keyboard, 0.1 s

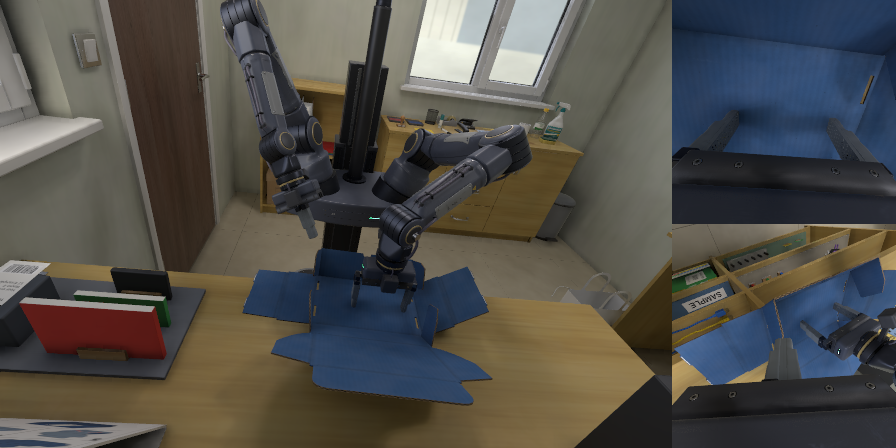R -4 438 651, 46 80 -38, 85 -52 -5, 0. L 172 546 541, 0 100 0, 100 0 -2, 109. Base. Camera 560, 7 53 85, 99 -12 0

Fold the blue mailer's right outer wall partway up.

R> a4 f4 w4 k1 e1
